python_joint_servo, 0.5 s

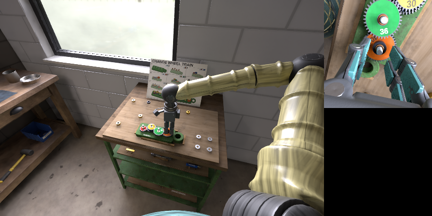R joints 121 67 47 126 91 72 2, 574 -342 80, 0 0 -100, 79 -61 0, 38. Torso joints 676. Base. Head -29 40. Camera 125 -43 675, 67 -38 -64, -49 -87 0
arm.servo_j([2.116, 1.175, 0.818, 2.202, 1.592, 1.254, 0.030])
arm.gripper.move(0.038)
torso.move(0.676)
base.move(0.000, 0.000, 0.000)
head.move(-0.513, 0.695)

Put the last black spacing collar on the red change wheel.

arm.servo_j([2.121, 1.109, 0.873, 2.076, 1.685, 1.287, -0.033])
head.move(-0.512, 0.694)
